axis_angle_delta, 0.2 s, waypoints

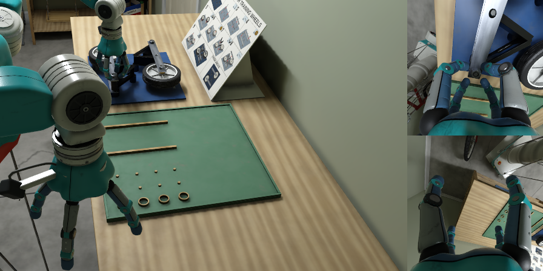R 460 -210 1175, 0 0 -100, -7 100 0, 126, tips 0 -73 123, 72 0 123, 0 72 123, -72 0 123. L 212 560 941, 0 0 -100, 8 100 0, 33, tips 0 23 123, 23 0 123, 0 -23 123, -23 0 123. Base. Camera 666 -617 1677, -10 79 -61, 98 19 9

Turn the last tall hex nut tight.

right position: 0.0 0.0 0.0
left position: 0.0 0.0 0.0; rotation: -0.01 0.01 1.00 6.9; gripper: 2.4; thumb: 0.0 -0.4 0.0; index: -0.4 0.0 0.0; middle: 0.0 0.4 0.0; ring: 0.4 0.0 0.0
base: 0.0 0.0 0.0
